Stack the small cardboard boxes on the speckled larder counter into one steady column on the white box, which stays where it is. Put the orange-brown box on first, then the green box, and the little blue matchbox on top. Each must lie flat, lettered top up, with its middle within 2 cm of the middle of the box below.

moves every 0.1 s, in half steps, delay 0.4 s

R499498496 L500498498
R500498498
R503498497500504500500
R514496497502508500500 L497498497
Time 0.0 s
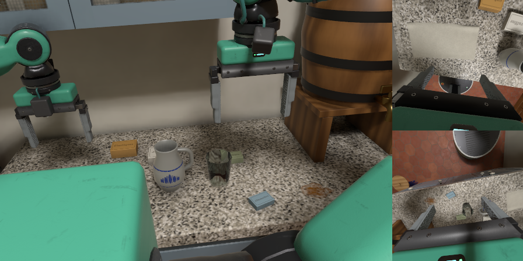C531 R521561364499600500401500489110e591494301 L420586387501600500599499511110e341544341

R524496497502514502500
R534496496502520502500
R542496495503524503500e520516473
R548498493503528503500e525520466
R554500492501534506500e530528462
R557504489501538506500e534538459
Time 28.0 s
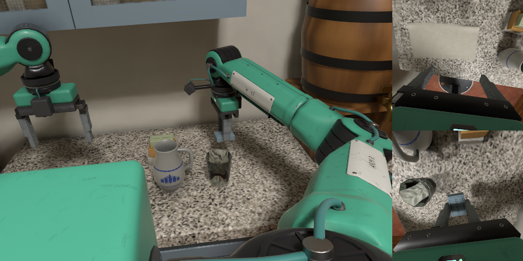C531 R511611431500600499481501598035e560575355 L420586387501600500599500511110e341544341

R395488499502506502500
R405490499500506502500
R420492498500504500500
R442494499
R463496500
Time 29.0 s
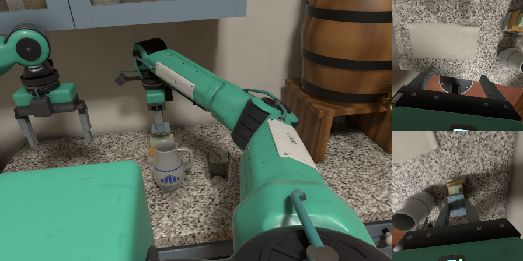C531 R469606436500600500490500599035e528570366 L419586387501600500599499511110e341544341

hold
R503496497
hold
hold
R502498498
hold
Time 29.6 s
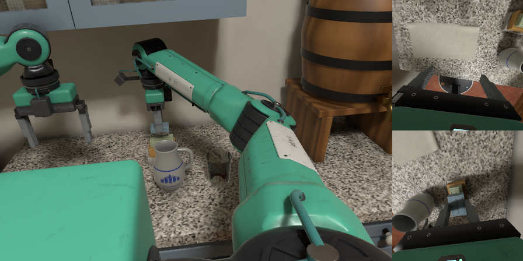C531 R470606436500600500490500600035e528571366 L420586387501600500599499511110e341544341

hold
R500508498
R500520498502498500500
R500528498
R500526498
R500520498
R500510498
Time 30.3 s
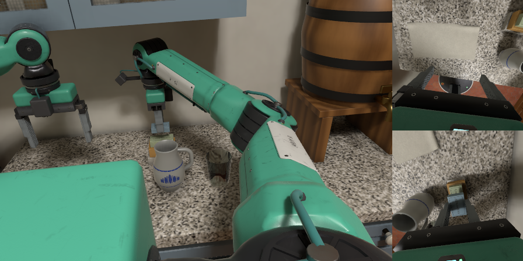C531 R470608436500600500490500600035e528572365 L420586387501600500599499511110e341544341

R500504498
R502500498500500500529
hold
hold
hold
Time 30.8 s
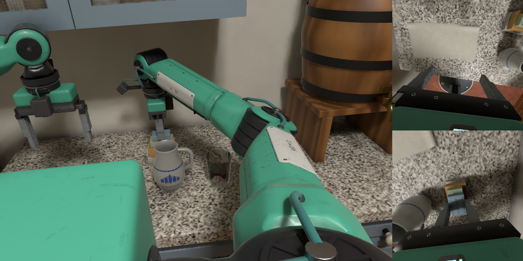C531 R470613436500600500489500599035e528574365 L420586387501600500599499511110e341544341

hold
hold
R499484496
R502470498500500500515
R516464500
R537468502500500500519
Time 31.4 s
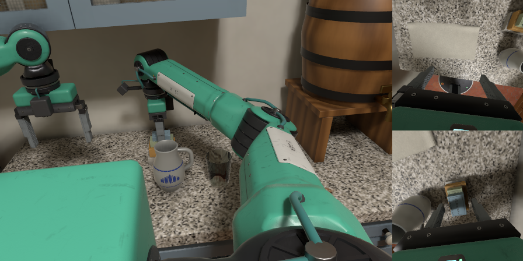C531 R470613436500600500489500599064e528574365 L420586387501600500599499511110e341544341

R565476506
R586484507500500500515
R588492507
R577498503
R554500502
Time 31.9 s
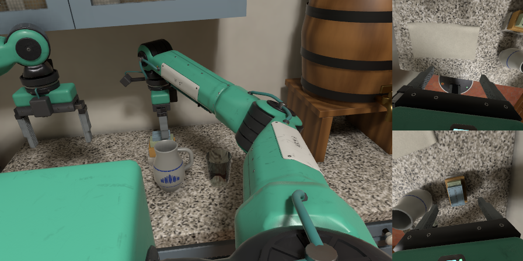C531 R479606437500600500489500599105e533571365 L419586387501600500599499511110e341544341

R533500501
R516498500
hold
hold
hold
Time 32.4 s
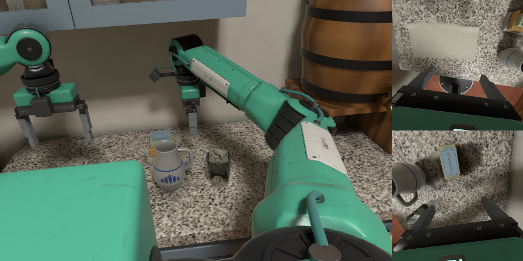C531 R494606438500600500489500599110e544570362 L420586387501600500599499511110e341544341

hold
R499498496
R497500497
hold
hold
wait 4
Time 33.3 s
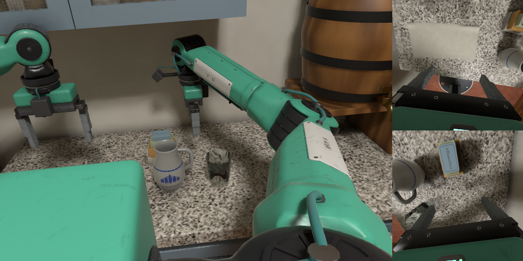C531 R495606438500600500489500599110e545570362 L420586387501600500599499511110e341544341

hold
hold
hold
hold
hold
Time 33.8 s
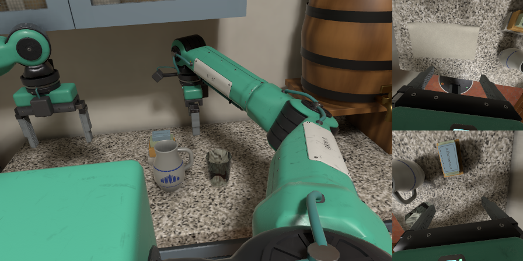C531 R495606438500600500489500599110e545570362 L420586387501600500599499511110e341544341

hold
hold
hold
hold
hold
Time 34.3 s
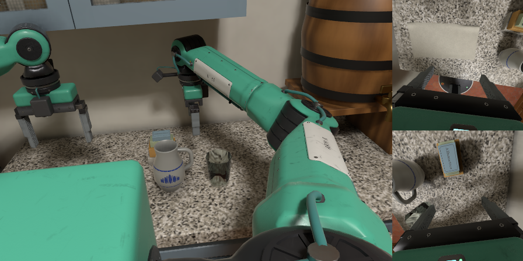C531 R495606438500600500489500599110e545570362 L420586387501600500599499511110e341544341

done
